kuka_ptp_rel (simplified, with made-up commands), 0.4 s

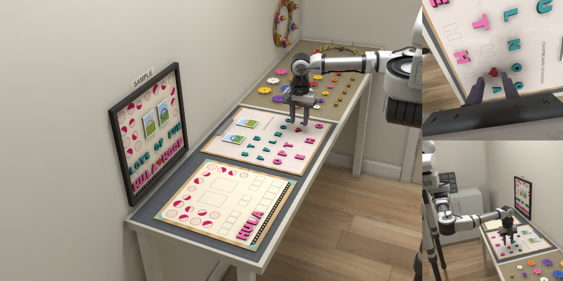R joints 91 84 -95 109 -98 88 -72, 623 -277 43, 0 0 -100, 100 1 0, 37. Torso joints 654. Base. Camera 135 1134 929, 44 -72 -54, -87 -48 -7

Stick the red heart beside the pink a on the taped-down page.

PTP_REL {A1 -0.26, A2 -1.34, A3 -2.04, A4 -0.77, A5 -1.90, A6 -1.60, A7 -0.14}
